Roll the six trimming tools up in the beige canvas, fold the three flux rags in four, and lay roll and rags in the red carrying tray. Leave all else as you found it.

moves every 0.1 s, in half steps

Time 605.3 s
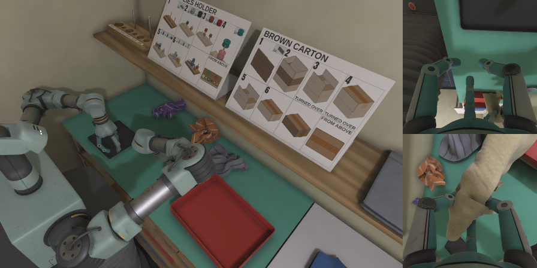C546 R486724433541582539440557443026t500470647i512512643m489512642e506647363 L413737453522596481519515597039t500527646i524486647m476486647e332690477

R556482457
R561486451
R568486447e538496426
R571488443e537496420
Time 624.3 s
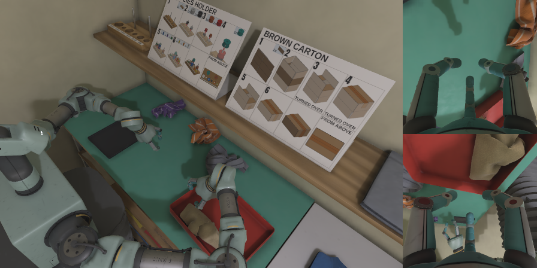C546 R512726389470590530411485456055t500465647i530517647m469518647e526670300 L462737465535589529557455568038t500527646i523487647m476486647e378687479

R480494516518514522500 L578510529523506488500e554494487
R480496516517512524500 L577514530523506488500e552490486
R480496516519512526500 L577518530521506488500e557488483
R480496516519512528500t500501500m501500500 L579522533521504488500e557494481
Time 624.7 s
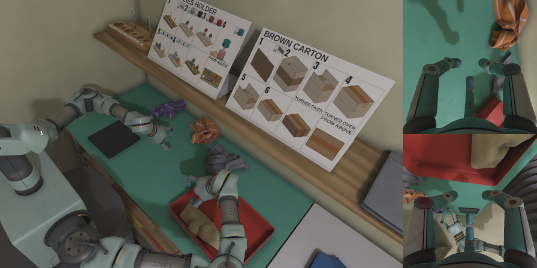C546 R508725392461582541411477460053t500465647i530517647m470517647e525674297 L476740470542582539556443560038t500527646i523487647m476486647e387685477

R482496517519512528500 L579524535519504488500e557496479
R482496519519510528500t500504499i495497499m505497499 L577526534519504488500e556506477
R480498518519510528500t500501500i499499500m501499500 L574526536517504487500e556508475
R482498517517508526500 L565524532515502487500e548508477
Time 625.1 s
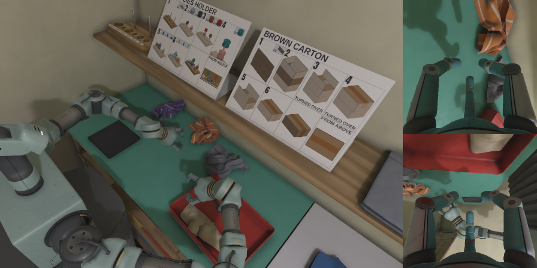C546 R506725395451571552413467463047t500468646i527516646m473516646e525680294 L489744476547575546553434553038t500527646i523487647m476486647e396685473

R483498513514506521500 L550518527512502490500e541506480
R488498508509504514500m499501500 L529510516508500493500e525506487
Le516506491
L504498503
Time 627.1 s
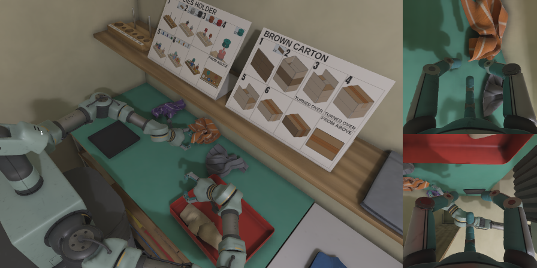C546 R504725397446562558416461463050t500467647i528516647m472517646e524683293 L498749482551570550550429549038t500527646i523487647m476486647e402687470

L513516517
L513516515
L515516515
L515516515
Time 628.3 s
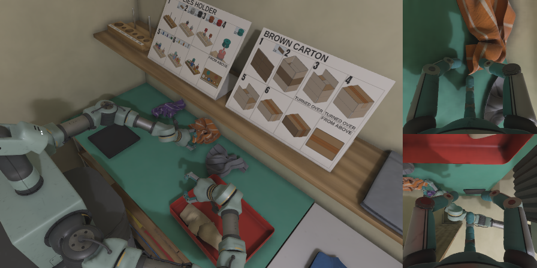C546 R504725397446562558416461463050t500467647i528516647m472517646e524683293 L505756488551570550550429549038t500527646i523487647m476486647e407694466

hold
L496498499t500496500i495503500m504502500
Lm505503500
Lt500496501i495503500
Lt500496500i495503499m505503499
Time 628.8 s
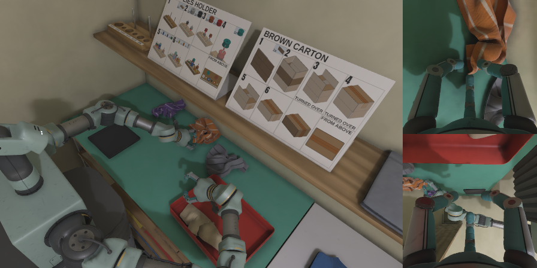C546 R504725397446562558416461463050t500467647i528516647m472517646e524683293 L505756488551570550550429549028t500523647i518489647m481489647e407694466

Lt500495500i495503500m505503500
Lt500494500i495503500
Lt500495500i495503500m504502500
Lt500495500i495503500m505503500
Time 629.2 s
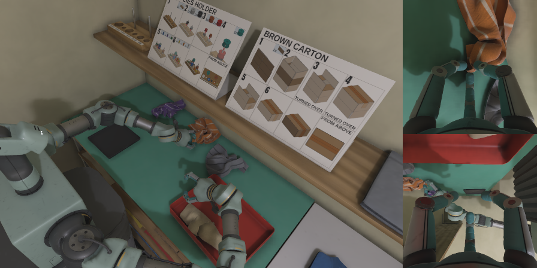C546 R504725397446562558416461463050t500467647i528516647m472517646e524683293 L505756488551570550550429549015t500517647i512493647m486492647e407694466

Lt500495500i495503500m505503500
Lt500495500i495503500m505503500
Lt500495500i495503500m505503500
Lt500494500i494503500m505503500
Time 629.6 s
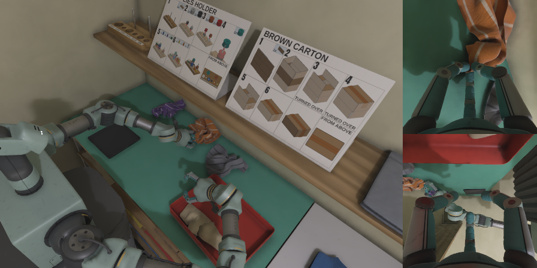C546 R504725397446562558416461463050t500467647i528516647m472517646e524683293 L505756488551570550550429549004t500511647i508496648m491495647e407694466

Lt500494499i494504499m505503499
Lt500493499i493504498m506504499
Lt500497499i496503498m507504499
Lt500495498i495504497m504502498
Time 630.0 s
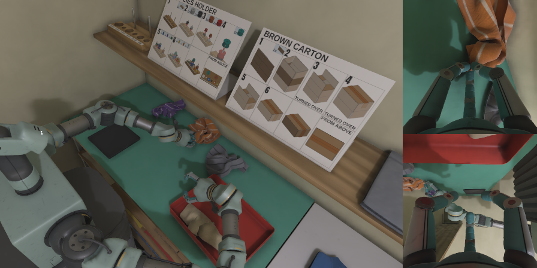C546 R504725397446562558416461463050t500467647i528516647m472517646e524683293 L505756488551570550550429549001t500509648i506496649m493496648e407694466

Lt500485492i482511488m517510489
Lt500475485i470518476m528516477
Lt500469479i464522466m535520468
Lm533520469
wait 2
L496494499
L495488497
L491482494
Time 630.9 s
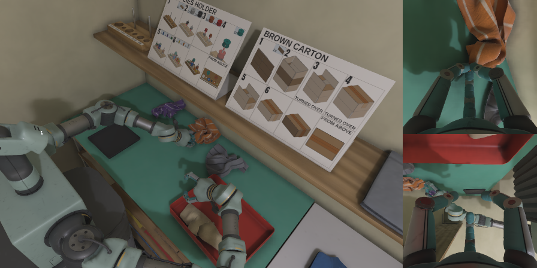C546 R504725397446562558416461463050t500467647i528516647m472517646e524683293 L504756488551570550550429549000t500508647i505495648m494495648e407694466

L488476489
L484472487
L481468484
L479468481
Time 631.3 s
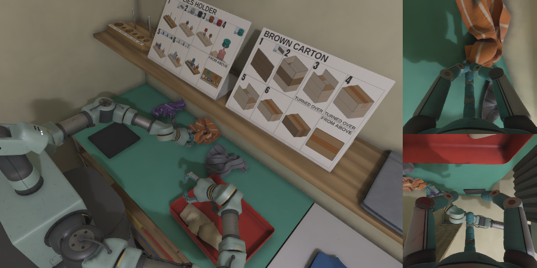C546 R504725397446562558416461463050t500467647i528516647m472517646e524683293 L503752486551570550550429549000t500508647i505495648m494495648e405691468

L477466481
L474464476498502500500e485472513
L470464475494504499500e478472516
L465464470490506498500
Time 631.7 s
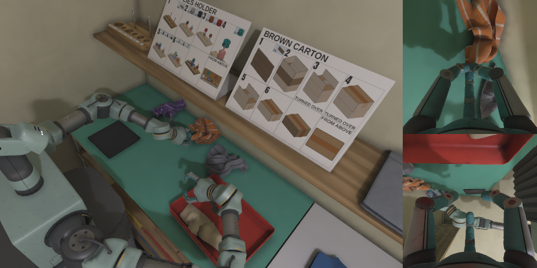C546 R504725397446562558416461463050t500467647i528516647m472517646e524683293 L499747483552570549551429549000t500508647i505495648m494495648e402686470

L462462468486506497500
L459460463482508496500
L459460461480510496500
L457458460478512496500
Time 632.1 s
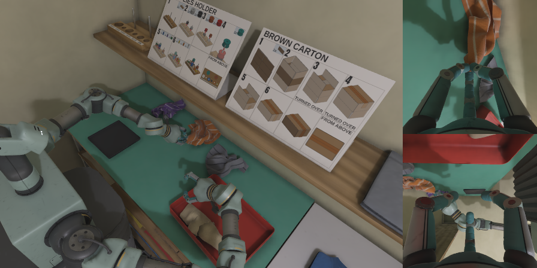C546 R504724397446562558416461463050t500467647i528516647m472517646e524683293 L493741477555573540552432553000t500508647i505495648m494495647e395683474

L457458460478512496500
L457454460478512496500t500472481
L457454460478512496500
L459452461480512496500
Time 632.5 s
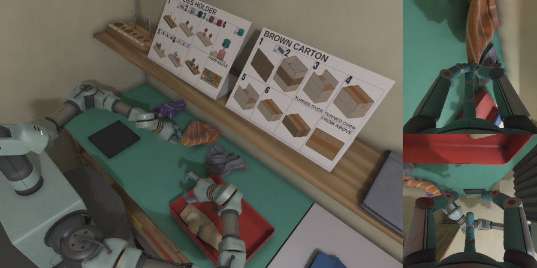C546 R504725397446562558416461463050t500467647i528516647m472517646e524683293 L487734470559576528554438557000t500508647i505495648m495495648e386680477

L459450461480514496500
L462448459482516496500e456478513
L461446461482516496500
L461442461482516496500
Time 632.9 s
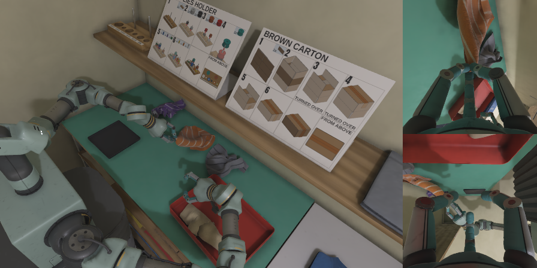C546 R504724397446562558416461463050t500467647i528516647m472517646e524683293 L481726464562577515557442559000t500508647i505495648m495495648e378677480

L462442459482516496500
L462438459482516496500
L461438461482516496500
L463436462483516494500
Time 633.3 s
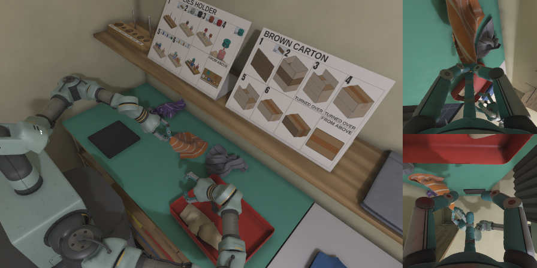C546 R504725397446562558416461463050t500467647i528516647m472517646e524683293 L475717457564577502561447559000t500508647i505495648m495495648e371673481

L467436464483516494500
L470434467482516496500
L473432472482514496500
L474432476484512497500
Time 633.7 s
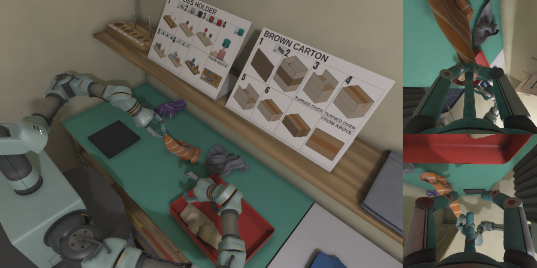C546 R503725397446562558416461463050t500467647i528516647m472517646e524683293 L470707451566575489565451558000t500508647i505495648m495495648e366671481

L478432479484510497500
L480432479484508497500
L482430480484508497500
L483428482484508497500e490480498
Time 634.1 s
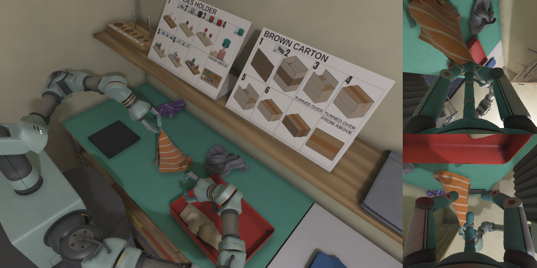C546 R504725397446562558416461463050t500467647i528516647m472517646e524683293 L467696448566572480567455559000t500508647i505495648m495495648e362668481

L483426482484508497500e490480498
L485424483485506495500e493476496
L487424485485506495500e496480497
L487422485484506497500
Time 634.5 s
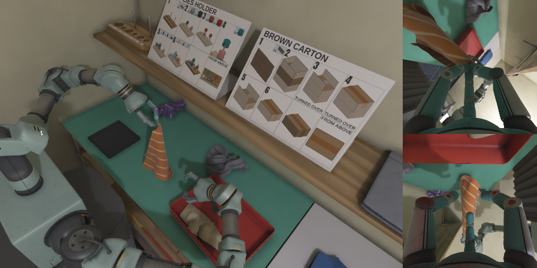C546 R503725397446562558416461463050t500467647i528516647m472517646e524683293 L465684445567569471568459560000t500508647i505495648m495495648e361664481

L488422487484506497500
L490420488484504497500
L494422491484504497500
L495432493488502498500
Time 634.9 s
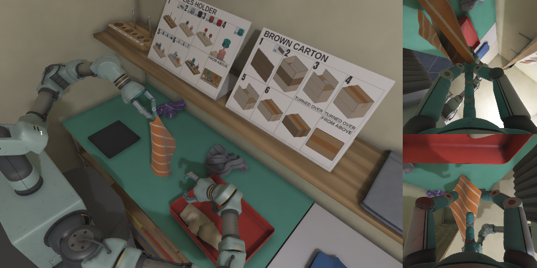C546 R504725397446562558416461463050t500467647i528516647m472517646e524683293 L463672443567565464569463562000t500508647i505495649m495495648e361661480

L497444495490502498500
L496464497
hold
L496492499
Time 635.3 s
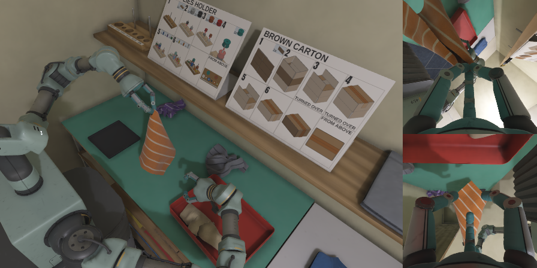C546 R504725397446562558416461463050t500467647i528516647m472517646e524683293 L463665442567563460570465563000t500508647i505495649m495495648e362658480

hold
hold
hold
hold
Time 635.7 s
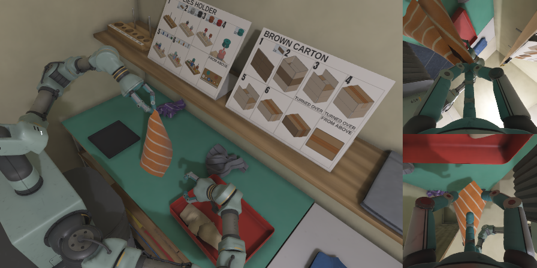C546 R504725397446562558416461463050t500467647i528516647m472517646e524683293 L463664442567563460570465563000t500508647i505495649m495495648e362658480

hold
hold
hold
hold
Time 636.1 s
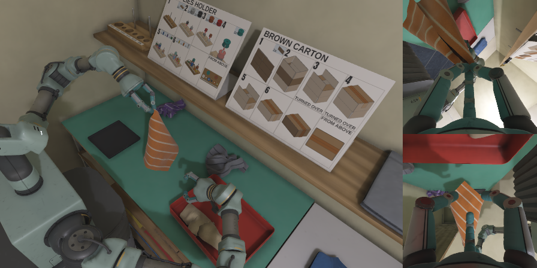C546 R504725397446562558416461463050t500467647i528516647m472517646e524683293 L463665442567563460570465563000t500508647i505495649m495495648e362658480

hold
hold
hold
hold
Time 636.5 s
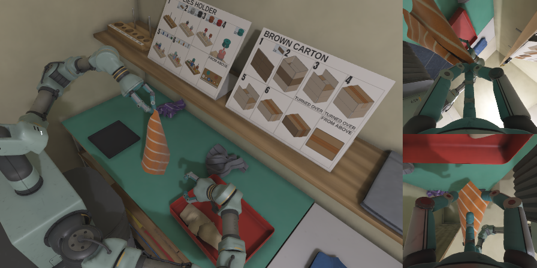C546 R504725397446562558416461463050t500467647i528516647m472517646e524683293 L463665442567563460570465563000t500508647i505495649m495495648e362658480

hold
hold
hold
hold
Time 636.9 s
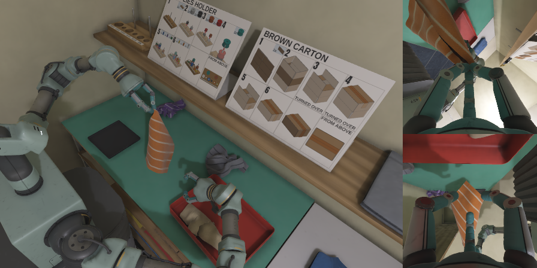C546 R504725397446562558416461463050t500467647i528516647m472517646e524683293 L463665442567563460570465563000t500508647i505495649m495495648e362658480

hold
hold
hold
hold
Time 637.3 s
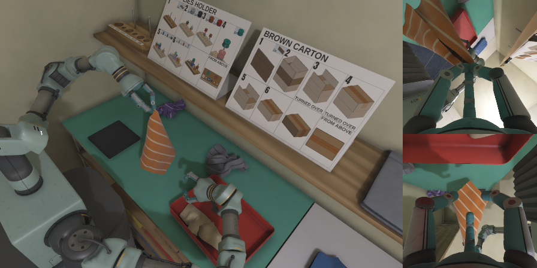C546 R504725397446562558416461463050t500467647i528516647m472517646e524683293 L463665442567563460570465563000t500508647i505495649m495495648e362658480

hold
hold
hold
hold
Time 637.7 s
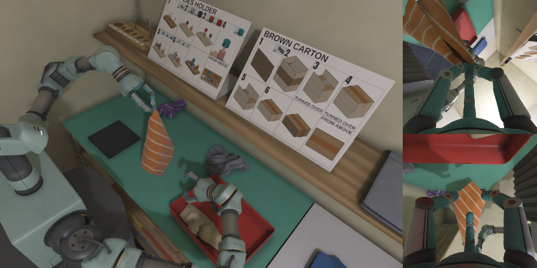C546 R504725397446562558416461463050t500467647i528516647m472517646e524683293 L463665442567563460570465563000t500508647i505495649m495495648e362658480

hold
hold
hold
hold
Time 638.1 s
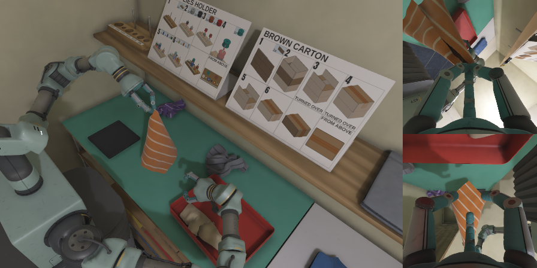C546 R504725397446562558416461463050t500467647i528516647m472517646e524683293 L463665442567563460570465563000t500508647i505495649m495495648e362658480

hold
hold
hold
hold
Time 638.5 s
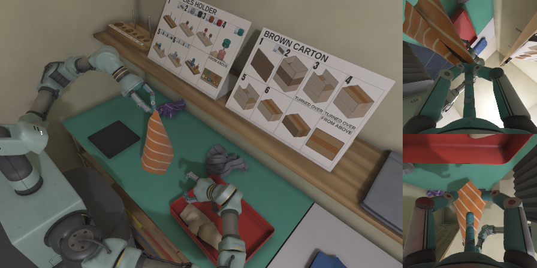C546 R504725397446562558416461463050t500467647i528516647m472517646e524683293 L463665442567563460570465563000t500508647i505495649m495495648e362658480

hold
hold
hold
hold
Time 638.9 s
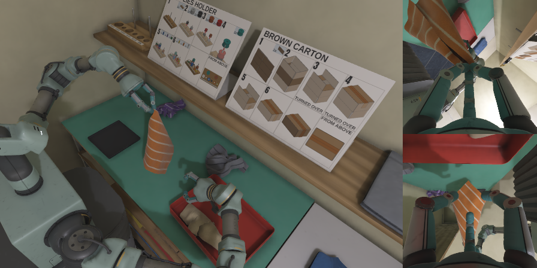C546 R504725397446562558416461463050t500467647i528516647m472517646e524683293 L463665442567563460570465563000t500508647i505495649m495495648e362658480

hold
hold
hold
hold
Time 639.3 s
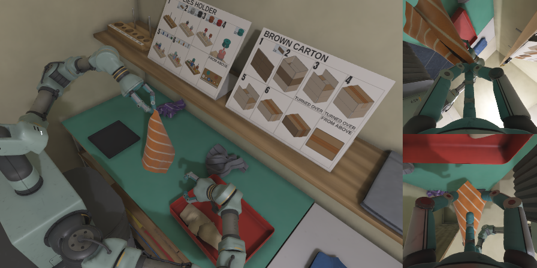C546 R504725397446562558416461463050t500467647i528516647m472517646e524683293 L463665442567563460570465563000t500508647i505495649m495495648e362658480

hold
hold
hold
hold
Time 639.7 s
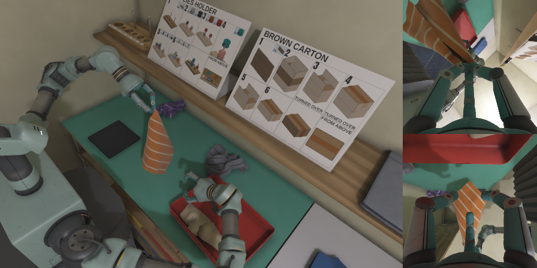C546 R504725397446562558416461463050t500467647i528516647m472517646e524683293 L463665442567563460570465563000t500508647i505495649m495495648e362658480

hold
hold
hold
hold
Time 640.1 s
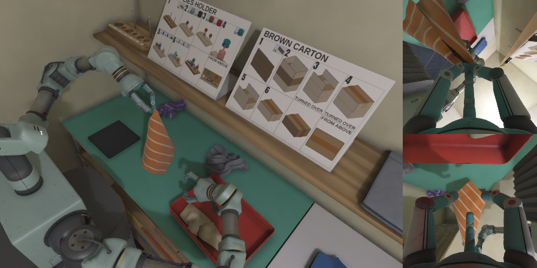C546 R504725397446562558416461463050t500467647i528516647m472517646e524683293 L463665442567563460570465563000t500508647i505495649m495495648e362658480

hold
hold
hold
hold
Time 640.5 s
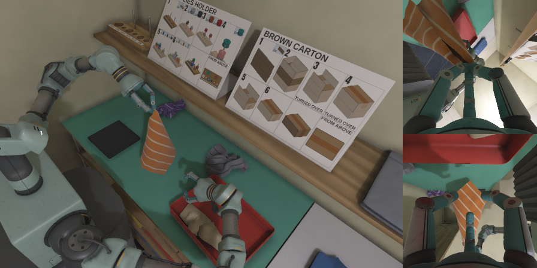C546 R504725397446562558416461463050t500467647i528516647m472517646e524683293 L463665442567563460570465563000t500508647i505495649m495495648e362658480

hold
hold
hold
hold
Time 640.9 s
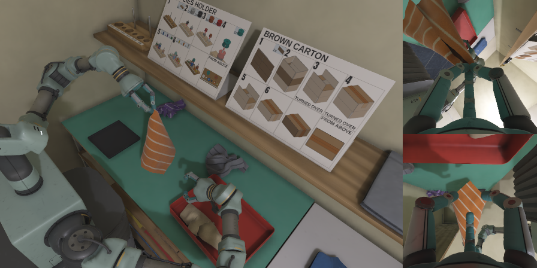C546 R504725397446562558416461463050t500467647i528516647m472517646e524683293 L463665442567563460570465563000t500508647i505495649m495495648e362658480

hold
hold
hold
hold
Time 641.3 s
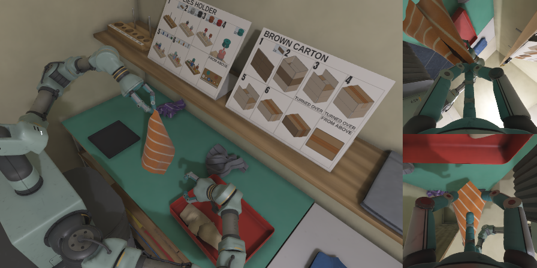C546 R504725397446562558416461463050t500467647i528516647m472517646e524683293 L463665442567563460570465563000t500508647i505495649m495495648e362658480

hold
hold
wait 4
L496496497506504499500
L496496497512510500500
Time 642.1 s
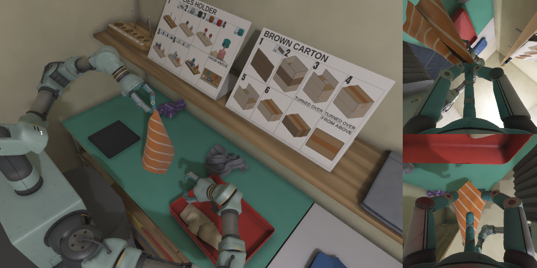C546 R504725397446562558416461463050t500467647i528516647m472517646e524683293 L463665442567563460570465562000t500508647i505495649m495495648e362658480

R496496501 L495496495522518501500
L495496493529524500500
R495496503 L495496493533528501500
R495494503 L495494493535530501500
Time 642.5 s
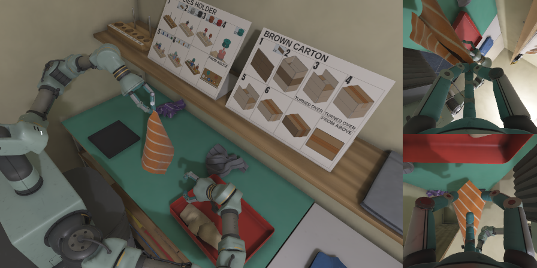C546 R503724397446562558416461463050t500467647i528516647m472517646e525683294 L463664442562568462576457548000t500508647i505495648m495495648e364655479

L493494492535530501500
R495494503t500501500i499500500 L493494492535532499500
L493496492535532499500
R493496503 L493496492535532501500
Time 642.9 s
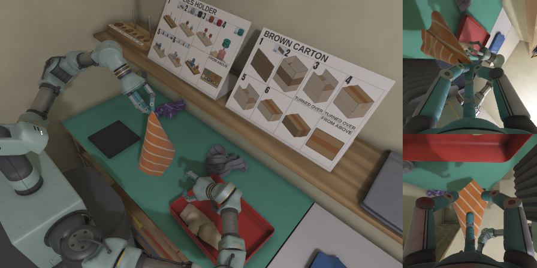C546 R503724398446562558416461463049t500468647i528516647m472517646e525683294 L462664441556575466583450525000t500508647i506496649m495495647e367650477

L493496492533532501500
R493496503 L495494493533532501500
R495494503 L495496493531534500500
R495494503m501499500 L495496493529534500500
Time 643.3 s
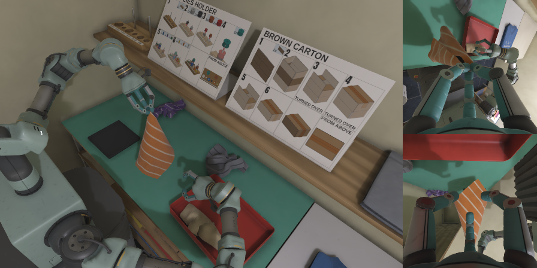C546 R502724399446562558416461463049t500468647i528516647m472517646e525683295 L461664440550581470585447500000t500508647i505496649m495495647e370645475

R495494503 L495496495526534501500
R493496503 L495498495526536501500
R493496503504498499500 L495496495526536501500
R493496503507496497500 L495498495526536501500
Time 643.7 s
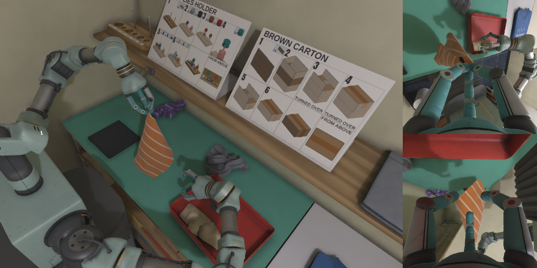C546 R502723399446562558416461463048t500468647i528516647m472516646e525683295 L461664439544586474583450475000t500508647i505496649m495495647e373641473

R495496503513492497500 L495496495524538501500
R495496503518488493500 L495496495524538503500
R495496503522486492500 L495496495524540503500
R495496503526484491500 L495496495524540503500
